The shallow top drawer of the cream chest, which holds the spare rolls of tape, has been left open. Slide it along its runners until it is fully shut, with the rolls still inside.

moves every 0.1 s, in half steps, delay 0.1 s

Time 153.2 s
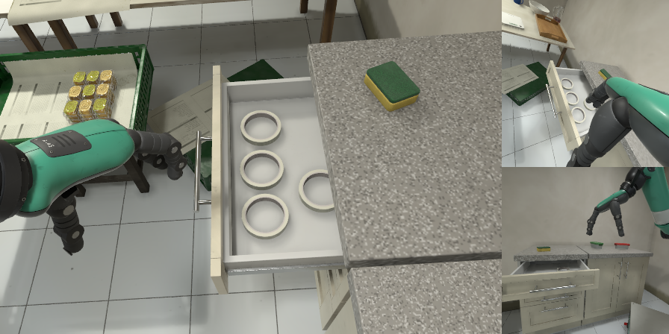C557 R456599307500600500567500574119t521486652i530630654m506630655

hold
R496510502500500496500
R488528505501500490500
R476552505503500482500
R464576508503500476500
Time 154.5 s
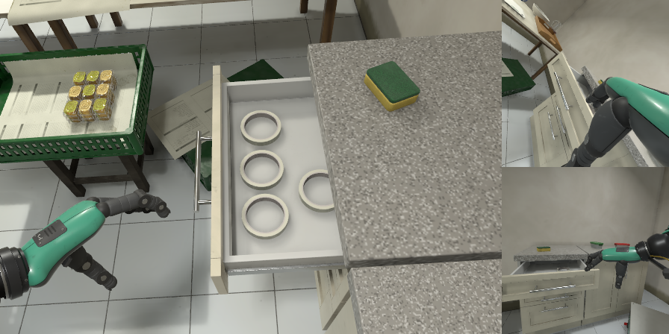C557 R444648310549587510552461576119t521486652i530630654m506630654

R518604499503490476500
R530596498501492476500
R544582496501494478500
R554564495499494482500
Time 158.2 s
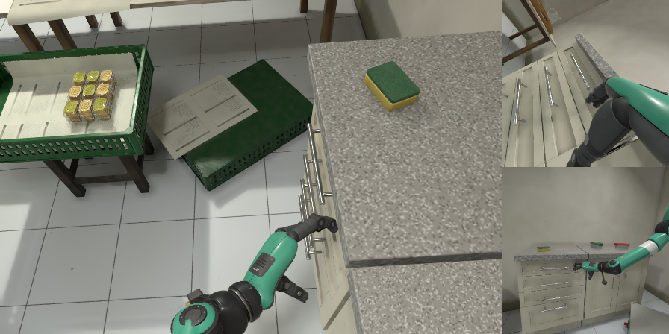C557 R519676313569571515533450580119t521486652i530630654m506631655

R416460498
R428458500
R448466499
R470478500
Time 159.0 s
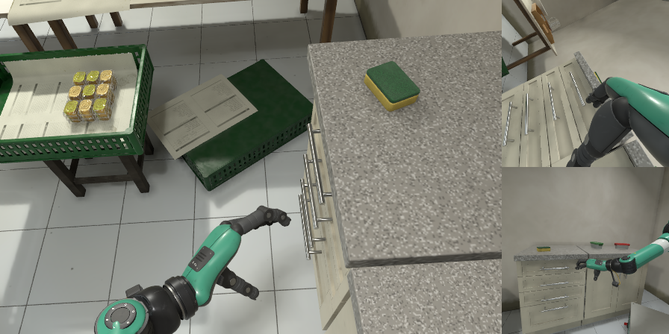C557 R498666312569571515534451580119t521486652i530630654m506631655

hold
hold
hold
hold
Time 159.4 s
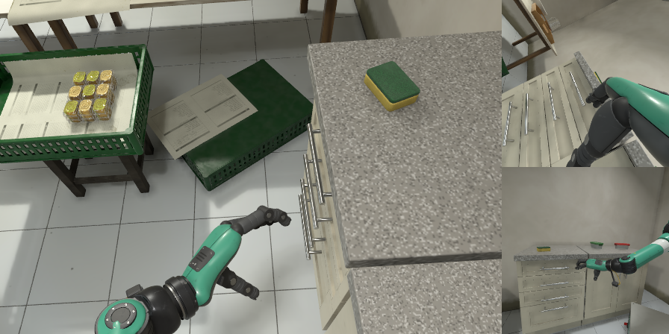C557 R498666312569571515534451580119t521486652i530630654m506631655

hold
hold
hold
hold
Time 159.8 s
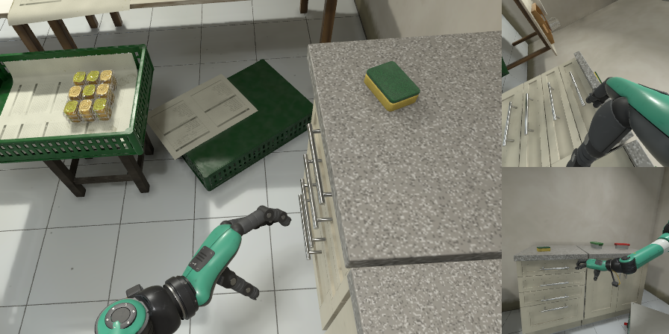C557 R498666312569571515534451580119t521486652i530630654m506631655

done
